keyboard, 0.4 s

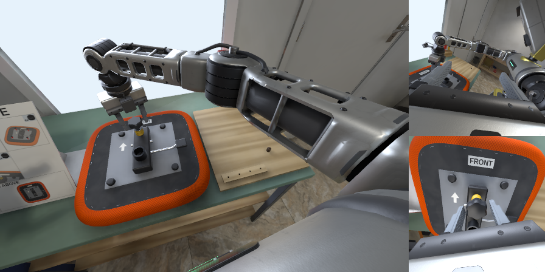R -225 366 366, 0 100 0, 81 0 59, 55. L -346 101 43, 83 7 55, 55 -17 -82, 110. Base. Head -21 50. Camera 517, 0 77 64, 100 0 0

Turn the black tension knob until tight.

R> q2 x15
